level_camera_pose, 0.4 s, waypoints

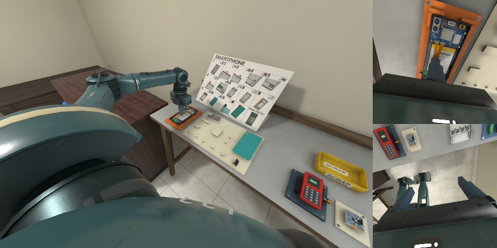R 454 201 -87, 0 100 0, 74 0 -67, 110. L -28 431 560, 1 100 0, 75 -1 -66, 0. Base. Camera 460, 0 68 73, 100 0 0
R614550228500600500574500433110 L493608390501600500575499434000 B500500500

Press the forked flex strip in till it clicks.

L493609390501600499575499434000 B500501499
